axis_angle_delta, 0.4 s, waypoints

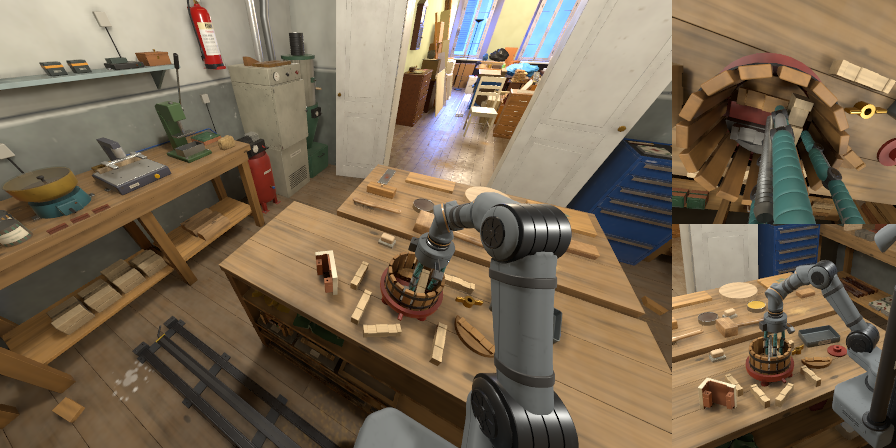R 557 171 92, 0 0 -100, 87 -49 0, 56. Base. Camera 14 209 761, 66 36 -66, 48 -88 0

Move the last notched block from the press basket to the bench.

position: 0.1 0.0 -0.1; rotation: 0.59 -0.81 0.03 0.2; gripper: 1.6
